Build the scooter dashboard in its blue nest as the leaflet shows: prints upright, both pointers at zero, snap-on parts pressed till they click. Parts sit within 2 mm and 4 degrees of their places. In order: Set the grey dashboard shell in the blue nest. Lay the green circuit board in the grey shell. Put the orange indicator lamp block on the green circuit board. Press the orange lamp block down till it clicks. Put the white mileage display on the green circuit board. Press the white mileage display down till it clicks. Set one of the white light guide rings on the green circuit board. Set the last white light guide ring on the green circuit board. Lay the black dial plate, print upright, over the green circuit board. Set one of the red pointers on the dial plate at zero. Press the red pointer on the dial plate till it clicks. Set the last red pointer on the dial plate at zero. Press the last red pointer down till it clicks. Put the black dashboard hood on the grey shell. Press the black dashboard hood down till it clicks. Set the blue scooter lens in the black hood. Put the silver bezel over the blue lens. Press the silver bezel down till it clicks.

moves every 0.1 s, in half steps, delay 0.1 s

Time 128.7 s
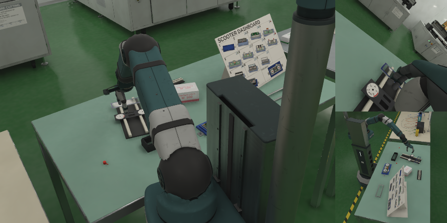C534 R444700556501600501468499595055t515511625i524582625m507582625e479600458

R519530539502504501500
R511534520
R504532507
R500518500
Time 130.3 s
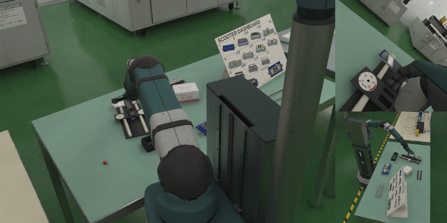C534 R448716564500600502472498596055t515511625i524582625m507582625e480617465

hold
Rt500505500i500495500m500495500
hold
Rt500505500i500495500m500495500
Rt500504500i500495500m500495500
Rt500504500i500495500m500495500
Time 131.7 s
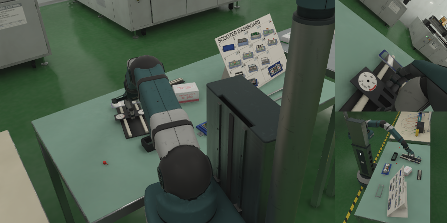C534 R448716564500600502472498596043t515517625i524575626m507575626e480616465

R503456487
R507452470
R511456442500498500500
R517468416
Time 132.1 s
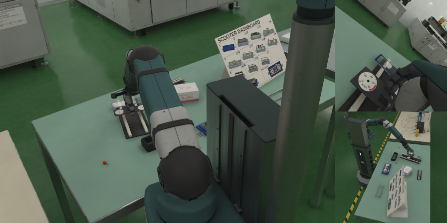C534 R449708560500600503472498596043t515517625i524575626m507575626e481609462

R520478401
R521484396
R523488396
R523488396498498499500
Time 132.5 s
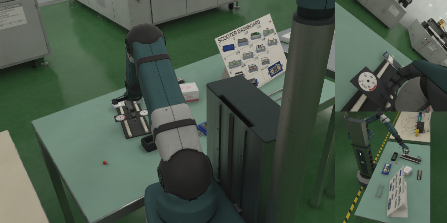C534 R454703537500600503471497596043t515517625i524575626m507575626e483587451

R521486398
R520486403
R518490410498498500500
R516492418
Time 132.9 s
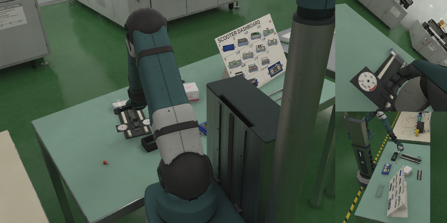C534 R458700519500600503470497595043t515517625i524575626m507575626e485578444

R513492431
R511492444
R508494455
R507496468500498498500
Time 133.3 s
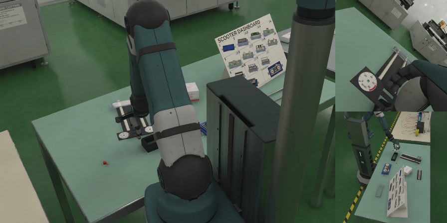C534 R461698505500600503470497595043t515517625i524575626m507575626e486570435

R504498483
R501500494
hold
hold
hold
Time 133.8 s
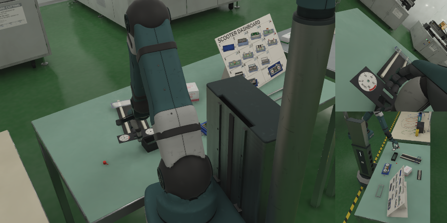C534 R462698502500600503469498595043t515517625i524575626m507575626e487569434

B496500501
B488500503
B478500506
B470500510
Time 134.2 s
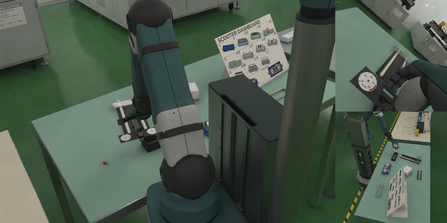C534 R465698504501600503468498595043t515517625i524575626m507575626e491569435

B462499514
B454499517
R500500500 B447499517
B441499517
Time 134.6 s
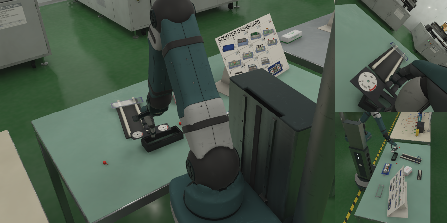C534 R475698507501600503465498594043t515517625i524575626m507575626e501569439

B436499519
R500500500500500500500 B431499520
R500500500 B429498521
B427498521
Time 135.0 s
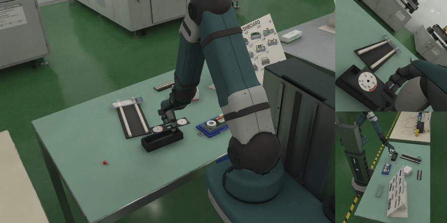C534 R497698516500600503459498591043t515517625i524575626m507575626e529569451

B426498520
B427499519
B429499520
B432499520
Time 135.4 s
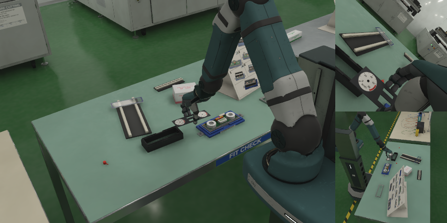C534 R517698527500600502454498589043t515517625i524575626m507575626e553569463

B436499520
B440499518
B446499516
B453499513
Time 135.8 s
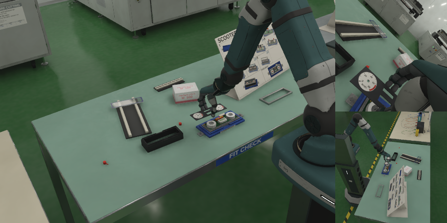C534 R533698536500600502449498586043t515517625i524575626m507575626e573569474

B461499510
B469499508
B477500506
B486500503
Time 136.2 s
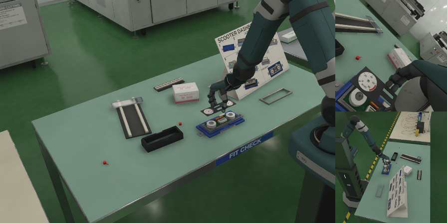C534 R542698541500600502446498584043t515517625i524575626m507575626e583569481

hold
hold
hold
hold
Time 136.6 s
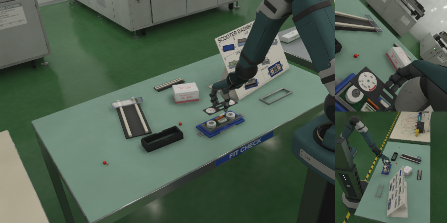C534 R543698542500600503446498584043t515517625i524575626m507575626e584569482

R502516501
R502530500
R502540501
R502538501502500500500
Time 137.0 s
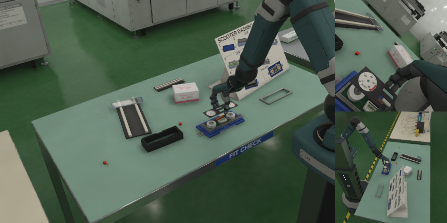C534 R543703542500600502446498584043t515517625i524575626m507575626e582572485

R502534501502500501500
R502526500
R502514500
hold
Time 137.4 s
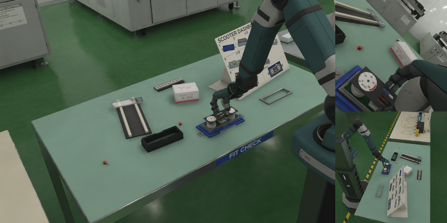C534 R544709542499600503447497584043t515517625i524575626m507575626e580576489

hold
R500508500
R498518500500498498500
R498522500
R500518498
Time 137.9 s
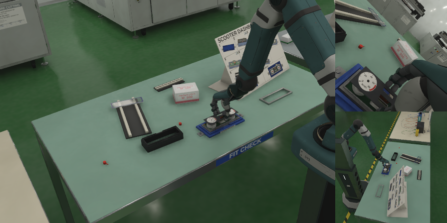C534 R543711542500600503446497584043t515517625i524575626m507575626e579578490

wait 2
R500500500
hold
Rt501503500i499499500m500498499
Rt500501500i500499500m500499500
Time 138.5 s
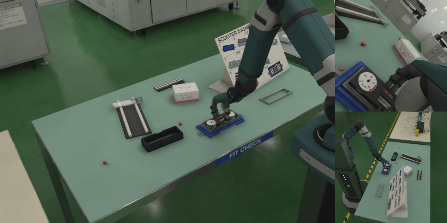C534 R543713542500600503446497584043t515517625i524575626m507575626e579579491

Rt500499500i500501500m500501500
Rt500497500i500503500m500504500
Rt500495500i500506500m500506500
hold
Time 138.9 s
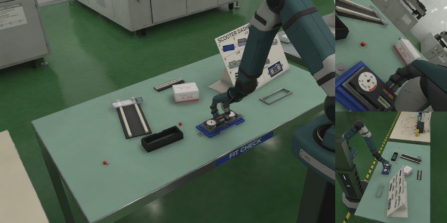C534 R543713542500600503446497584047t515515625i524577626m507578626e579579491

Rt500498500
hold
hold
R500492500
R500482500
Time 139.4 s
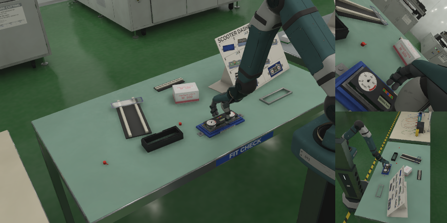C534 R543713542500600503446497584054t515512625i524581626m507581626e579578491

R500474500
R500470500
R500472500
R500476500
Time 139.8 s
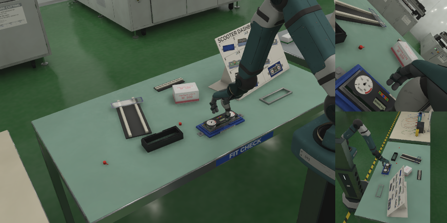C534 R543707542500600503446497584054t515512625i524581626m507581626e581574487

R500486500
R500494500
hold
hold
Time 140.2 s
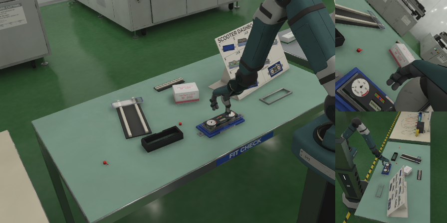C534 R543705542500600503446497584054t515512625i524581626m507581626e582573486

Ri500501500m500499499
Rt500494501i498507501m499489495
Rt500486500i495516500m498473481
Rt500479499i493518499m499467463
Rt500481497i494517497m500474460
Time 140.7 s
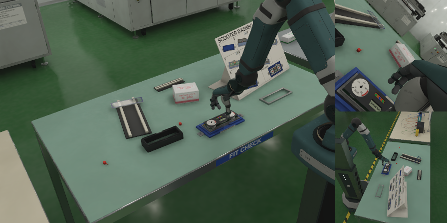C534 R543705542500600503446497584061t515500625i519596626m505555607e582573486

Rt500488498i496510498m501488471
hold
Rm501499494
Rm500500496
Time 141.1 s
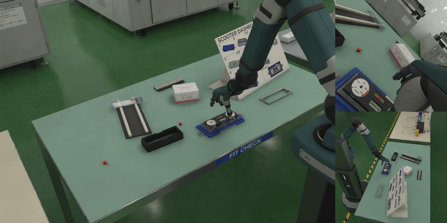C534 R543705542500600503446497584071t515488623i516605624m506543577e582573486

R490500494500496500500t500511501i499490501
R471500488501490498500t500515501i499487501
R448500479505480497500t500514500i500487500m500500499
R427500470507472496500t500510495i500489491
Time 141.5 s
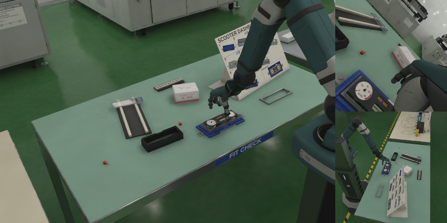C534 R540705541501600504442497581054t515499624i515593625m506543575e580573486

R411500463509468496500t500511489i500488484
R402498457509464494500t501512484i501489484
R397500454511462493500t501510487i502490490
R392500453511462495500t501511492i502490497
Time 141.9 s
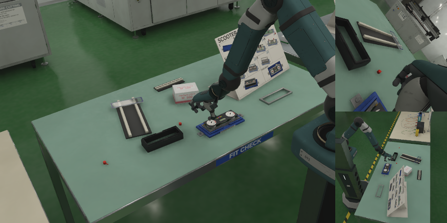C534 R519705532504599513421495562029t516515610i516577609m506543574e570576481

R390500452512462497500t501510497i501491499
R390500450512464497500t501509499
R390500450512464497500t500505500i500499500
R390500450514464497500t499497499i500498499m500500499
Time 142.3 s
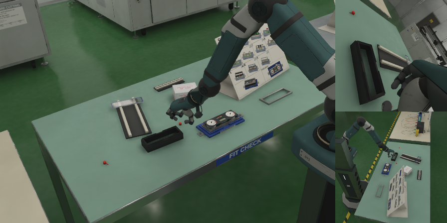C534 R497705524502598522408493539015t517526607i517568608m506543574e561580476

R390500450514466497500t499497500i500497500m500501500
R390500450514468499500t500501500m500500501
R392500451514468499500t501503500m500500501
R392500451514468499500t501504500
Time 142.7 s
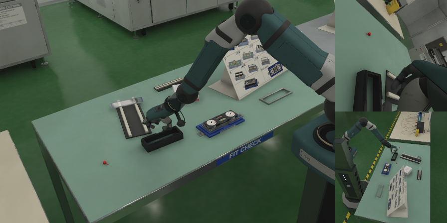C534 R474705515498595532401493514014t517525607i517566608m506543574e551586471

R392500450514470499500t500501499i500498499m500500499
R392500450514472499500t500501499i500497499m500500497
R392500451515472501500i500499500m500501500
R394500453515472501500t500501500i500499500m500500499
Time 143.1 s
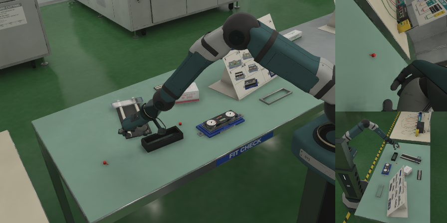C534 R455705507493592539400494495012t517527606i518564607m506543573e545592467

R399502454513474501500i500501501m500500502
R407506456513478501500i500501500
R422516465511482502500
R443528474509486502500
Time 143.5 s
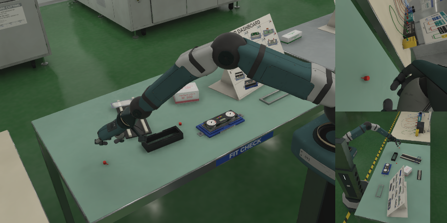C534 R432706498485587546403496476011t517528606i518565608m506543574e535607462

R463536482504492501500
R484536492502496501500
R497528497
hold
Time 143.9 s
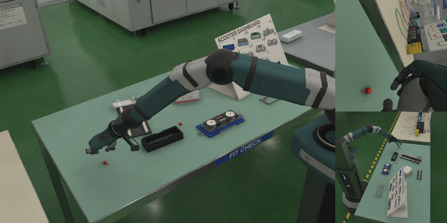C534 R427712495483586548404497472011t517528606i518565608m506543574e532614461

hold
R500500500
hold
R501508498
R502520491498500500500
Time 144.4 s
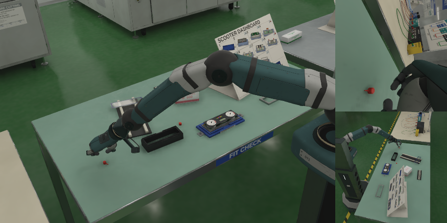C534 R428714495482586548404496472011t517528606i518565608m506543574e532616461

R503532487
R502536491
R501532496
R501528498
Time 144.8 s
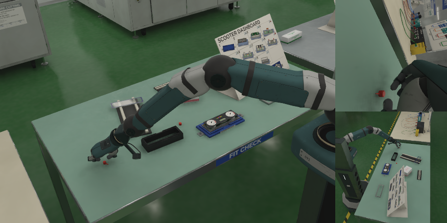C534 R428721493483587547404496472011t517528606i518565608m506543574e531620461

R500516498
R500508498
hold
hold
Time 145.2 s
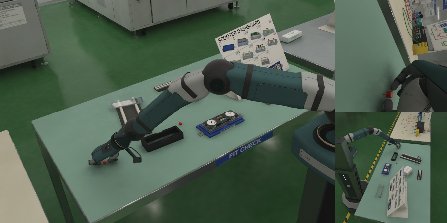C534 R428723493482587547404496472011t517528606i518565608m506543574e530622461

Rt501505500i501495500
hold
Ri500495500
Ri500495500
Rt500502500i500495500
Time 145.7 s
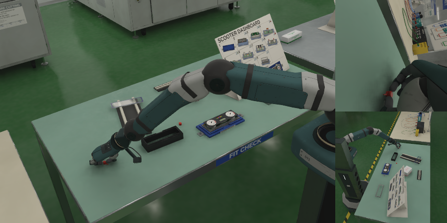C534 R428723493482587547404496472004t518532606i518560608m506543574e530622461

hold
Rt500503500
Rt500500499i500499499m500500499
Ri500498499m500500497
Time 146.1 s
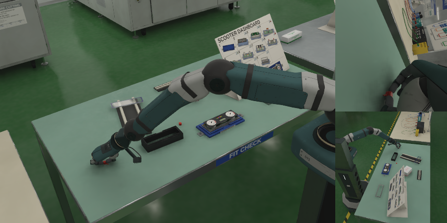C534 R428723493482587547404496472001t518534606i518558608m506543574e530622461

Rt500501499i500497499
R500498500m500500497
R502490500m500500497
R500478500
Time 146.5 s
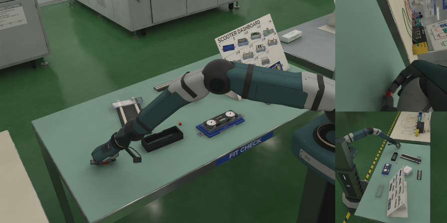C534 R428722493482587547404496472001t517534606i518557608m506543570e531621461

R500466500
R500460500m500500499
R500464500
R500472500
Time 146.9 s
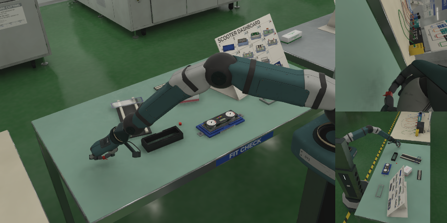C534 R428715493482586547404495472001t517534606i518557608m506543569e532616460

R500484500
hold
hold
hold
R521492510500502500500
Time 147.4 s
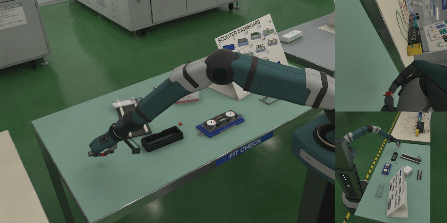C534 R428713493482587547404496472001t518534606i518557608m506543568e532614460

R543482519500504500500
R566472528500508500500
R580468535500510500500
R594468540500512500500
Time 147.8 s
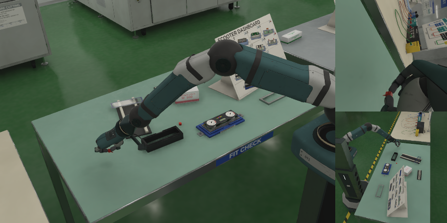C534 R438709497484586548403495476001t518534606i518557608m506543568e537602462

R601470546500512498500
R606476547500514498500
R606484549500514498500
R608492549500516498500
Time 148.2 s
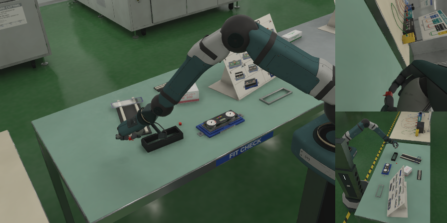C534 R459703506488587549401495484001t518534606i518557608m506543568e547589466

R608496550500516498500
R608498550500518498500
R608500550500518498500
R608500550500518498500
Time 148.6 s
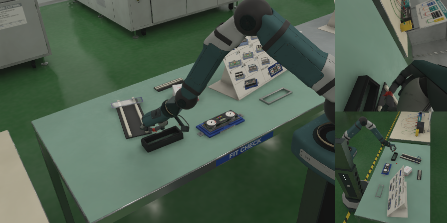C534 R481702515494587549400495496001t518534606i518557608m506543568e555581471

R608500550500520498500
R608500550500520500500
R608500550502520500500
R608502550501522498500
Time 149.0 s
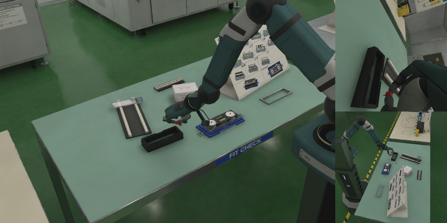C534 R503702524501587550401495510001t518534606i518557608m506543568e564577476

R608502549500522498500
R601504546500522498500
R590508542500520500500
R569522533500516500500
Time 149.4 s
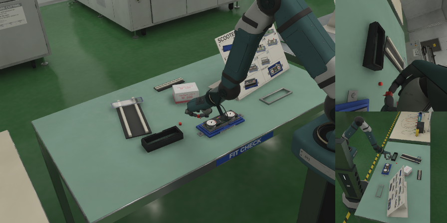C534 R522703532508587549403496523001t518534606i518557608m506543568e570575479

R551532525500512498500
R530538515
R514534507
R503520503
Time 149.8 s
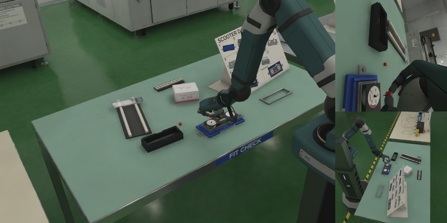C534 R533708537512587548405496532001t518534606i518557608m506543568e572578485

R500508502
hold
hold
R500504498502500501500
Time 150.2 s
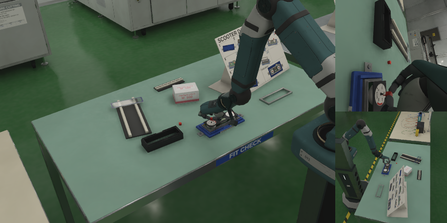C534 R533711538513587548405496532001t518534606i518557608m506543568e571580487

R499510496
R499512496502500501500
R500510498
R500506500
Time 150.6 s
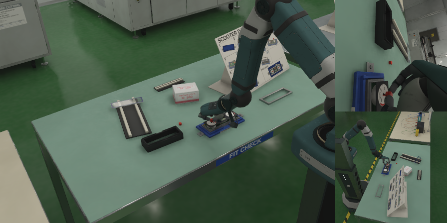C534 R533713537511586549405495531001t518534606i518557608m506543568e570582488

hold
hold
hold
Ri500499499
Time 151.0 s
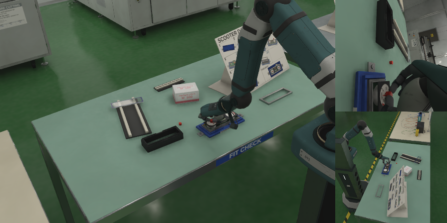C534 R533714537511586549405495531001t518534606i518557608m506543568e569582488

Rt501500500i500499500
Rt500498500i500502500
Rt500495502i500504500
Rt499492499i499510499m500500502
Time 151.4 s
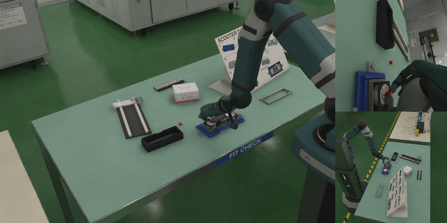C534 R533714537511586549405495531003t518533606i518558608m506543568e569582488

Rt499493500
Rt500498499m500500504
Ri500501500m500500504
hold
